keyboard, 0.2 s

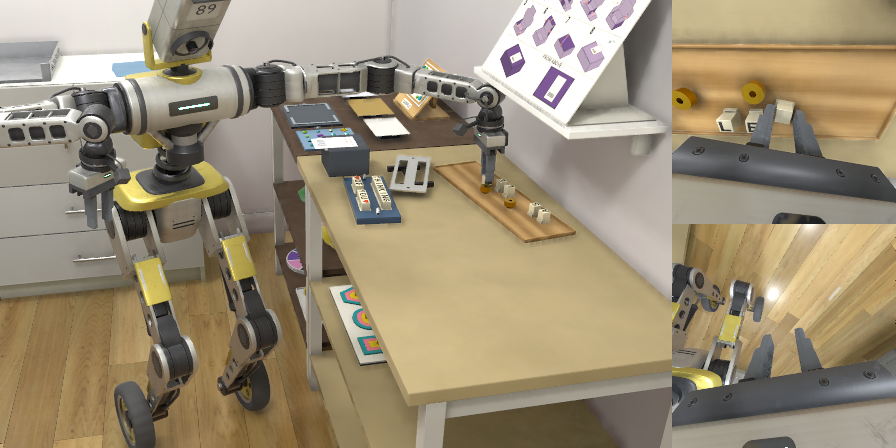R -473 689 1419, -11 99 7, -49 0 -87, 30. L 396 756 1835, 5 100 -2, -13 3 99, 26. Base. Camera 792, 0 44 90, 100 -1 0

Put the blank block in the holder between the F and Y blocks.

L> f6 i1 j2
